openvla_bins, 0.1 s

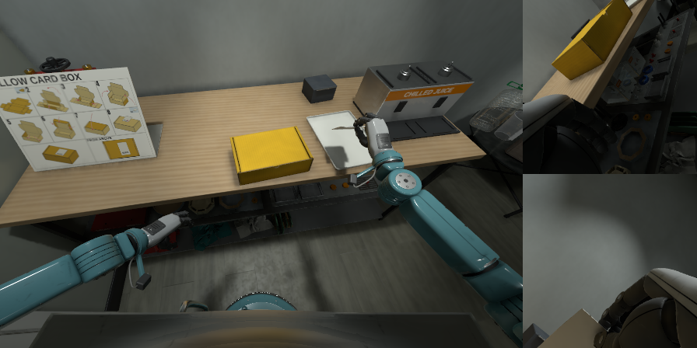R 292 -140 590, -3 -39 92, -2 -92 -39, 0, tips 15 44 123, 21 55 125, 5 55 125. L -242 183 591, 7 48 87, -49 78 -39, 52, tips 15 -13 124, 21 -81 126, 4 -80 125. Base. Head 0 54. Camera 1329, 0 -58 -81

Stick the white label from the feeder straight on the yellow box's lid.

128 128 128 128 128 128 1 128 128 128 128 128 128 128 128 128 128 128 128 128 128 128 138 128 128 128 128 128 128 128 128 128 128 128 128 128 128
